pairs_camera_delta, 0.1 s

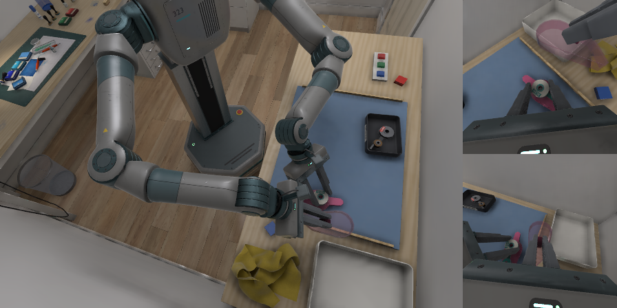R 251 179 655, 80 34 50, -12 90 -43, 13. L 286 134 778, 48 75 45, -78 60 -17, 46. Base. Camera 854, -14 -44 -89

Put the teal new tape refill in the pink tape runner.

R: position x=+0 y=+0 z=+0 rotation rx=-0.1 ry=+0.0 rz=+0.0 grip=-13 | L: position x=-2 y=+2 z=+3 grip=-10 | base forward=+0 left=+0 turn_left=+0.0
